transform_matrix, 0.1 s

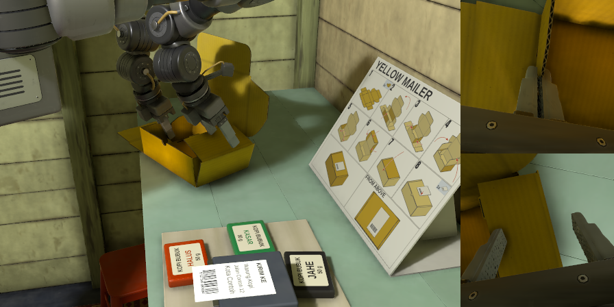R 504 -93 115, 50 -2 -87, -4 -100 0, 77. L 507 144 37, 37 -1 -93, -4 -100 0, 3. Base. Camera -113 -911 571, 55 71 -44, 78 -62 -1
right matrix: 0.868 -0.041 0.496 0.504 -0.036 -0.999 -0.021 -0.093 0.496 0.000 -0.868 0.115; gripper: 0.077
left matrix: 0.928 -0.036 0.372 0.507 -0.035 -0.999 -0.009 0.144 0.372 -0.005 -0.928 0.037; gripper: 0.003
base: 0.000 0.000 0.000

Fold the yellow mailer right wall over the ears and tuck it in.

right matrix: 0.868 -0.041 0.495 0.509 -0.036 -0.999 -0.020 -0.077 0.496 -0.001 -0.869 0.097
left matrix: 0.928 -0.041 0.371 0.507 -0.039 -0.999 -0.013 0.144 0.372 -0.003 -0.928 0.037; gripper: 0.000
